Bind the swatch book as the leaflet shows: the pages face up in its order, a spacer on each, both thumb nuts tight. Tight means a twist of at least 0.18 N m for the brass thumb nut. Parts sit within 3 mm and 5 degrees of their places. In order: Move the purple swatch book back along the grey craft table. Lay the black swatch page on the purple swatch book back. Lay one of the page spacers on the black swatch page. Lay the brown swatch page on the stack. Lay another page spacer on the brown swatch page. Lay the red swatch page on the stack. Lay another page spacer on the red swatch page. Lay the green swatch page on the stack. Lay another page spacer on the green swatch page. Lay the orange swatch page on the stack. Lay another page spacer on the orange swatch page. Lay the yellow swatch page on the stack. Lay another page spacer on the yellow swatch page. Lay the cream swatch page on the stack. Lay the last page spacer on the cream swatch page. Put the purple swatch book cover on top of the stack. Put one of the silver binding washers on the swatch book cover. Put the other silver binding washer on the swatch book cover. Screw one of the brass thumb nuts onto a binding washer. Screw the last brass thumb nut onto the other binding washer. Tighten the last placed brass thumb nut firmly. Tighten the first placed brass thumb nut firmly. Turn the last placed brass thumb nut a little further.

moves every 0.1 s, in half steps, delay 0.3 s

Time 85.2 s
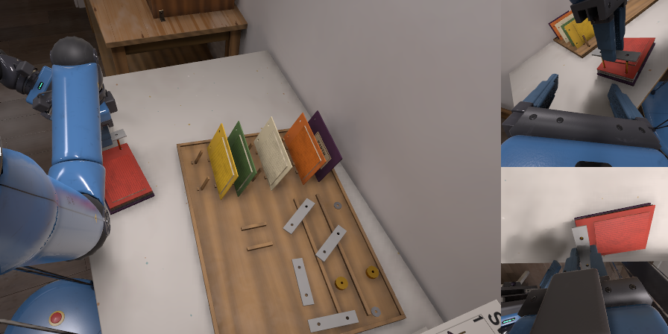C554 R433669388500600500552500414023e449621310 L422667409591537480463550422094e362626343

hold
R500500500
hold
hold
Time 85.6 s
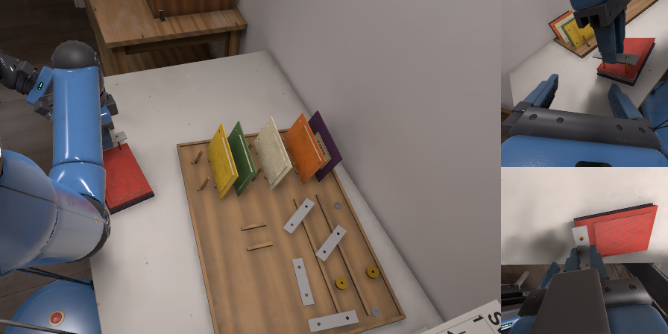C554 R433671387500600500552500414023e449621309 L422667409591537480463550422094e362626343

R500512500
R500526500
R500530500
R500530500501498498500
R501526498
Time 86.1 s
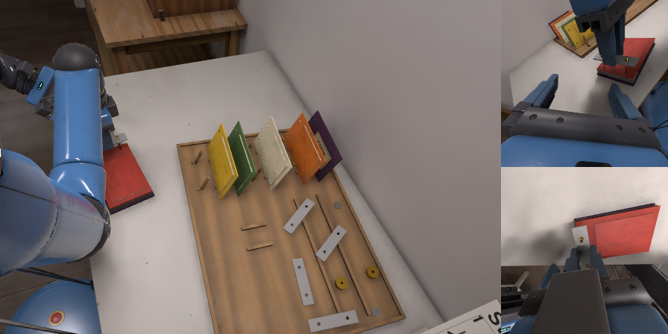C554 R433673388500600500552500414023e449621309 L422667409591537480463550422094e362626343

R501522498500500500500
R500514500
hold
hold
